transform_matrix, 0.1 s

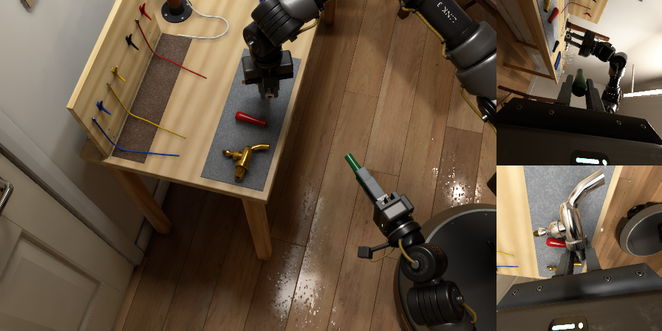R 414 -625 87, 6 7 -100, -93 36 -3, 20. L 370 -303 167, -1 -100 -3, 7 -3 100, 23. Camera 711 5 1231, -13 -39 -91, -87 48 -8
right matrix: -0.358 -0.932 0.057 0.414 -0.930 0.362 0.066 -0.625 -0.083 -0.030 -0.996 0.087; gripper: 0.020
left matrix: 0.997 0.075 -0.010 0.370 -0.008 -0.027 -1.000 -0.303 -0.075 0.997 -0.026 0.167; gripper: 0.023

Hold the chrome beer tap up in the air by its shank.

right matrix: -0.122 -0.991 0.045 0.403 -0.990 0.125 0.072 -0.604 -0.077 -0.036 -0.996 0.096; gripper: 0.000
left matrix: 0.997 0.072 -0.010 0.370 -0.008 -0.025 -1.000 -0.302 -0.072 0.997 -0.025 0.167; gripper: 0.000
